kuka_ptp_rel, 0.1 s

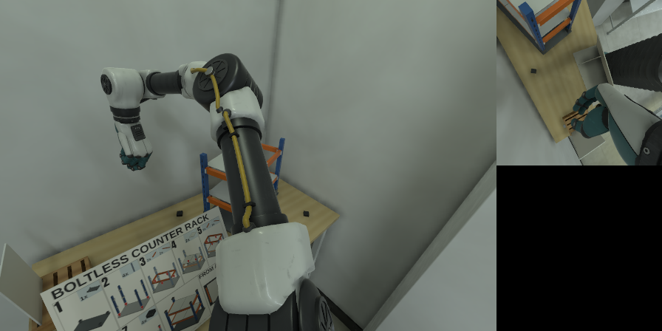R joints -26 129 61 -38 80 -18, 497 -525 398, 64 0 -77, -76 12 -64, 14, tips 14 32 124, 23 61 125, 6 62 125, -10 40 66, -22 39 59. Torso joints 322. Base. Head -76 29. Camera 43 -95 707, 18 -84 -51, -97 -23 5

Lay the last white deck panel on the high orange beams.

PTP_REL {A1 0.05, A2 -0.20, A3 -0.11, A4 -0.09, A5 0.06, A6 -0.15}
SET_base({forward 14.5, left 14.7, turn_left 2.32})
